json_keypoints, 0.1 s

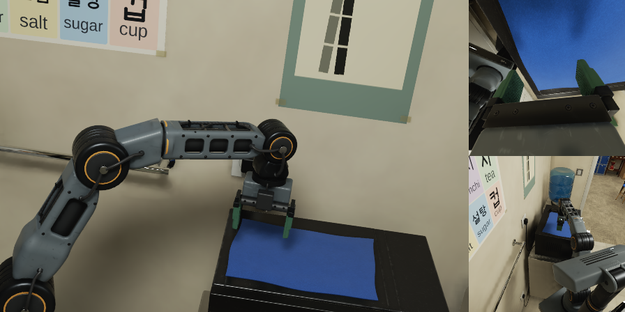R 492 -185 1186, -2 1 -100, 67 -74 -2, 94. Camera -411 -1081 1874, 61 68 -39, 77 -63 11
{"arm": {"points": [494.2, -186.0, 1305.7, 453.9, -142.5, 1186.8, 530.6, -226.8, 1184.6]}}

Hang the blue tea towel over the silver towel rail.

{"arm": {"points": [495.9, -188.7, 1303.7, 456.1, -145.7, 1184.4, 532.9, -229.9, 1182.9]}}
